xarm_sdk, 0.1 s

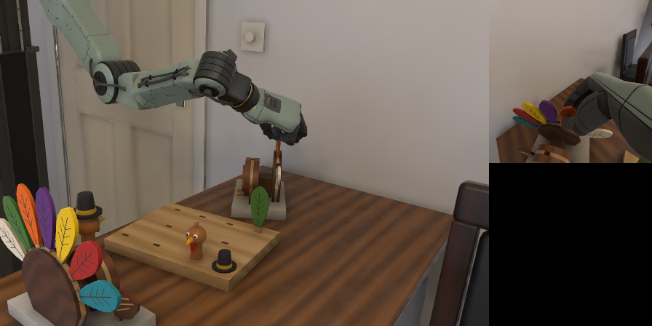R 759 -133 200, -6 68 -73, 99 11 2, 19, tips 19 37 149, 30 74 150, 8 75 150, -14 50 75. Camera 925 -1184 477, -22 92 -32, 97 24 4
arm.set_servo_cartesian([759.3, -133.1, 200.4, 178.5, -42.7, 97.4])
arm.set_gripper_position(137)
arm.move_thumb(19.3, 36.7, 148.5)
arm.move_index(30.3, 74.0, 150.3)
arm.move_middle(8.3, 74.6, 149.9)
arm.move_ring(-13.7, 50.2, 74.7)

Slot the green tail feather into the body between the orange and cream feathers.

arm.set_servo_cartesian([760.5, -140.2, 215.2, 178.5, -42.7, 97.5])
arm.set_gripper_position(193)
arm.move_thumb(19.3, 32.7, 148.5)
arm.move_index(30.3, 80.0, 150.3)
arm.move_middle(8.3, 79.6, 149.9)
arm.move_ring(-13.7, 48.2, 79.7)
